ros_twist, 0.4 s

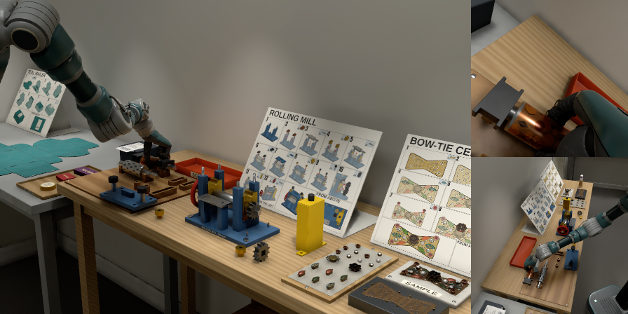R 649 -270 27, -9 8 -99, 80 -59 -12, 28, tips 15 26 124, 24 70 126, 6 68 126, -11 43 56, -22 41 51. Base. Camera -1207 -813 648, 95 13 -29, 14 -99 0

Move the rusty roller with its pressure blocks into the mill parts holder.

twist: {linear: {x: -0.001, y: -0.003, z: 0.003}, angular: {x: 0.00, y: 0.00, z: 0.00}}
gripper: {position: 0.012}
thumb: {thumb_x: 0.004, thumb_y: 0.002, thumb_z: 0.000}
index: {index_x: 0.000, index_y: 0.000, index_z: 0.000}
middle: {middle_x: 0.000, middle_y: 0.000, middle_z: 0.000}
ring: {ring_x: 0.000, ring_y: 0.000, ring_z: 0.000}
little: {little_x: 0.000, little_y: 0.000, little_z: 0.000}
cmd_vel: {linear: {x: 0.000, y: 0.000}, angular: {z: 0.000}}
